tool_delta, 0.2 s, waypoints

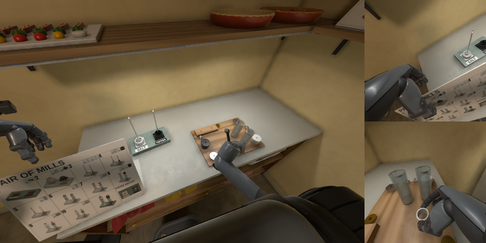R 295 627 402, -8 77 63, 99 12 -2, 15, tips 16 24 123, 25 67 124, 6 44 69, -13 40 61. L -448 341 191, 18 94 -30, 50 -35 -79, 59, tips 17 -9 124, 27 -85 125, 6 -85 125, -16 -85 121. Base. Head -16 47. Camera 678, 0 73 68, 100 0 0

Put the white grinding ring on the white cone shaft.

R514465489507498489486t503510498i499490497m500500497r500501497 L500500500500500500501t500500500i500500500m500500500r500500500 B500500500
